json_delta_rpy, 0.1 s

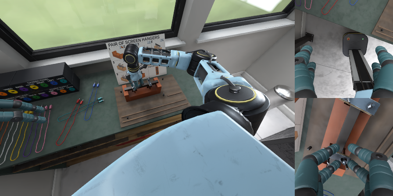R 475 -220 133, 0 0 -100, -100 -8 0, 14, tips 18 -15 131, 19 15 131, -19 15 131, -19 -15 131. L 360 199 379, 0 0 -100, 0 -100 0, 112, tips 19 66 131, 19 -66 131, -19 -66 131, -19 66 131. Base. Head -36 58. Camera 109 -40 628, 42 -31 -85, -59 -81 0

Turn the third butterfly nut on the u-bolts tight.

{"right": {"position": {"x": -2.2, "y": 0.1, "z": 0.2}, "rotation": {"roll": 0.0, "pitch": 0.0, "yaw": -5.7}, "grip": 0.12, "index": {"index_x": 0.0, "index_y": -1.3, "index_z": 0.1}}}
